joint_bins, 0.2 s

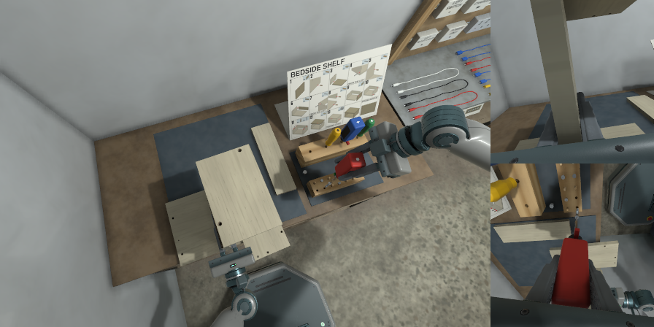R joints 48 61 -48 119 88 -77 -26, 523 -253 1143, 11 47 -88, -97 25 2, 42. L joints -1 28 -55 115 105 59 88, 526 131 1030, 100 0 1, 0 -100 -1, 18. Torso joints 930. Base. Camera 394 89 1810, 33 -11 -94, -32 -95 0

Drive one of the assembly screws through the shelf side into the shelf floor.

149 113 124 127 142 113 138 63 128 128 128 128 128 128 128 0 128 128 128 128
